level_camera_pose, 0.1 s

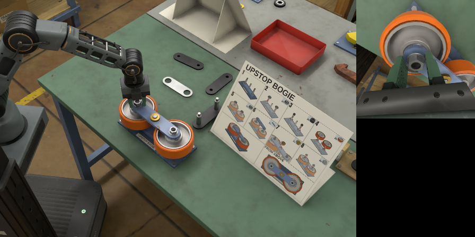R -150 1108 982, 1 100 1, 99 -1 17, 36. Base. Camera 1229, 0 78 63, 100 0 0
R463777496501600501599499517036 B500500500

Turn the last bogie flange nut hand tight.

R463777496501600500581499559036
